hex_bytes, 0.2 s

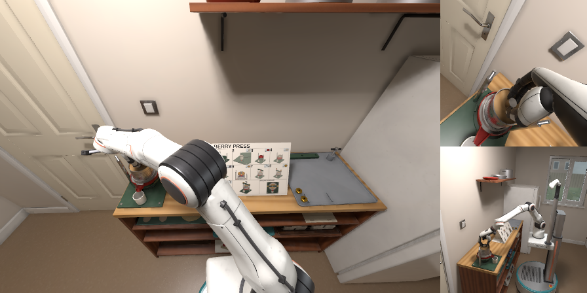R -423 581 547, 0 100 3, -20 -3 98, 19, tips 22 48 175, 34 90 178, 8 87 177, -14 61 79, -31 59 72. Base. Camera 774, 0 65 76, 100 0 0

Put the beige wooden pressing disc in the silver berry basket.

802800804800800800D7E7FF7EC80580281E8037FF810801800800800800800800800800800
